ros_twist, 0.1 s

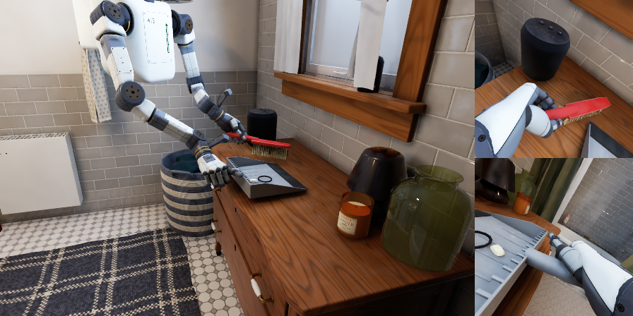R 499 -168 14, 42 -10 -90, 71 -58 40, 0, tips 65 96 79, 18 38 71, 5 37 68, -10 37 64, -24 37 55. L 396 166 90, 77 -13 -62, 9 -94 32, 12, tips 14 -31 124, 17 -63 125, 4 -53 125, -12 -53 122, -28 -54 109. Camera 943 -883 470, -45 81 -37, 87 49 1

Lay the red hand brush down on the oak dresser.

right_twist: {linear: {x: -0.008, y: 0.027, z: -0.001}, angular: {x: -0.02, y: -0.02, z: -0.36}}
right_gripper: {position: 0.000}
right_thumb: {thumb_x: 0.000, thumb_y: 0.000, thumb_z: 0.000}
right_index: {index_x: 0.000, index_y: 0.000, index_z: 0.000}
right_middle: {middle_x: 0.000, middle_y: 0.000, middle_z: 0.000}
right_ring: {ring_x: 0.000, ring_y: 0.000, ring_z: 0.000}
right_little: {little_x: 0.000, little_y: 0.000, little_z: 0.000}
left_twist: {linear: {x: -0.014, y: 0.044, z: -0.009}, angular: {x: 0.00, y: 0.03, z: 0.07}}
left_gripper: {position: 0.000}
left_thumb: {thumb_x: 0.000, thumb_y: 0.000, thumb_z: 0.000}
left_index: {index_x: 0.000, index_y: 0.000, index_z: 0.000}
left_middle: {middle_x: 0.000, middle_y: 0.000, middle_z: 0.000}
left_ring: {ring_x: 0.000, ring_y: 0.000, ring_z: 0.000}
left_little: {little_x: 0.000, little_y: 0.000, little_z: 0.000}
